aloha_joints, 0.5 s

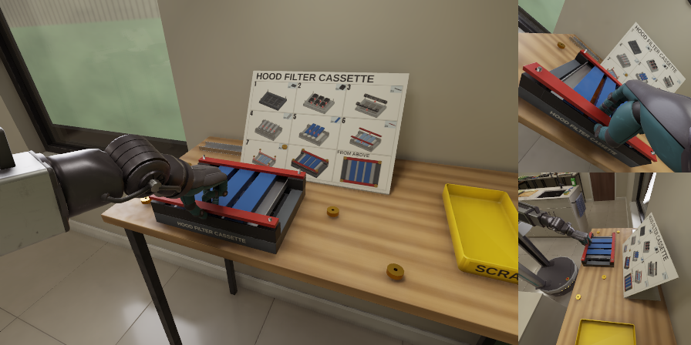R joints 34 81 54 20 -37 -29, 628 -328 73, 17 -6 -98, 94 -29 18, 21, tips 14 28 122, 23 64 123, 7 65 122, -8 28 64, -17 31 56. Torso joints 709. Base. Camera 171 -512 425, 85 13 -50, 12 -99 -6
[0.598, 1.420, 0.054, 0.356, -0.644, -0.503, 0.23, 0.014, 0.028, 0.122, 0.023, 0.064, 0.123, 0.007, 0.065, 0.122, -0.008, 0.028, 0.064, -0.017, 0.031, 0.056, 0.709, 0.000, 0.000, 0.000]

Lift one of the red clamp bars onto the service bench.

[0.597, 1.446, 0.052, 0.344, -0.668, -0.488, 0.35, 0.015, 0.023, 0.122, 0.023, 0.072, 0.123, 0.007, 0.070, 0.122, -0.009, 0.029, 0.073, -0.017, 0.031, 0.065, 0.709, 0.000, 0.000, 0.000]
